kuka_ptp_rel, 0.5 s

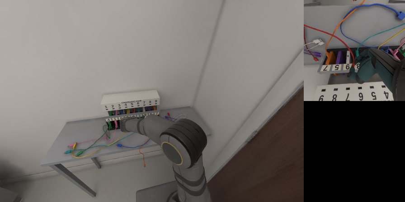R joints -20 14 12 113 -71 45 -42, 520 96 998, 72 -68 -13, 20 39 -90, 3, tips 15 27 90, 15 48 92, 5 38 52. Torso joints 515. Base. Camera 25 141 1503, 79 -17 -59, -21 -98 0

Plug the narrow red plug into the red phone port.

PTP_REL {A1 -8.19, A2 14.99, A3 -0.36, A4 -6.53, A5 -9.19, A6 11.27, A7 3.61}
GRIP(0.0)
SET_thumb({thumb_x 1.1, thumb_y 4.2, thumb_z -2.6})
SET_index({index_x 0.9, index_y -3.4, index_z -2.6})
SET_middle({middle_x 0.0, middle_y 0.0, middle_z 1.1})
